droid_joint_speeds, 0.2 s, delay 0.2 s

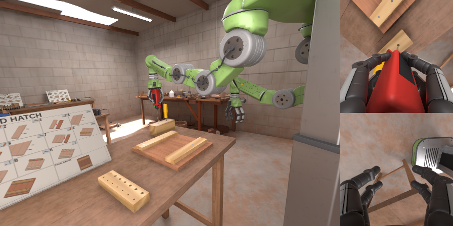R joints -10 -26 84 55 120 148 -49, 461 -130 73, 0 0 -100, -100 2 0, 63, tips 19 -39 146, 18 40 146, -18 39 146, -18 -39 146. L joints 16 51 42 20 122 149 -3, 654 352 222, 1 -5 -100, 28 96 -4, 17, tips 22 15 144, 18 -18 145, -18 -16 145, -18 18 145. Torso joints 684. Base. Camera -342 621 364, 92 -33 -21, -35 -94 -6

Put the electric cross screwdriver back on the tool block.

[0.00, 0.00, 0.00, 0.00, 0.00, 0.00, 0.00, 0.50, 0.000, 0.000, 0.000, 0.000, 0.000, 0.000, 0.000, 0.000, 0.000, 0.000, 0.000, 0.000, 0.00, -0.06, -0.05, 0.09, 0.05, -0.06, 0.05, 0.98, 0.000, 0.000, 0.000, 0.000, 0.000, 0.000, 0.000, 0.000, 0.000, 0.000, 0.000, 0.000, 0.000, 0.000, 0.000, 0.00]
